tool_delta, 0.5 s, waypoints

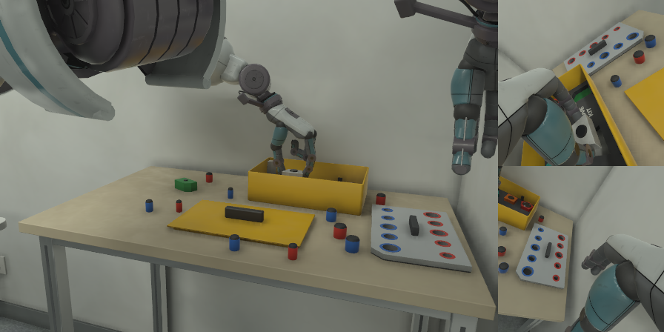R 309 114 544, 0 100 0, 58 0 81, 119, tips 21 -14 152, 30 130 154, 6 130 155. L 123 266 1009, 1 100 -1, -95 1 33, 26, tips 21 -25 153, 22 -88 155, 9 -55 79. Base. Camera 351, 0 25 97, 100 -2 0

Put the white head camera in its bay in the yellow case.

R500500500 L501500538500500500484t501488498i502512498m500500500 B500500500
